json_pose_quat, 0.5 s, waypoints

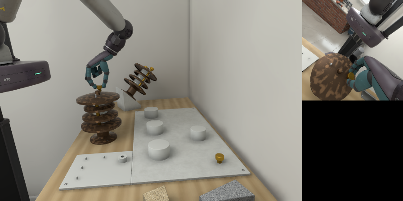R 330 206 1037, 0 0 -100, -91 -41 0, 19, tips 16 29 125, 24 63 125, 6 63 125, -10 42 56, -22 42 51. Base. Camera 771 -494 1197, -29 91 -28, 95 29 -5
{"arm": {"position": [0.330, 0.206, 1.037], "rotation": [0.002, 0.839, -0.544, -0.001], "gripper": 0.019, "thumb": [0.016, 0.029, 0.125], "index": [0.024, 0.063, 0.125], "middle": [0.006, 0.063, 0.125], "ring": [-0.010, 0.042, 0.056], "little": [-0.022, 0.042, 0.051]}, "base": [0.000, 0.000, 0.000]}

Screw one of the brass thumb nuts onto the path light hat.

{"arm": {"position": [0.330, 0.208, 1.036], "rotation": [0.003, 0.995, -0.096, 0.002], "gripper": 0.028, "thumb": [0.016, 0.024, 0.125], "index": [0.023, 0.067, 0.125], "middle": [0.006, 0.067, 0.125], "ring": [-0.010, 0.042, 0.059], "little": [-0.021, 0.040, 0.053]}}
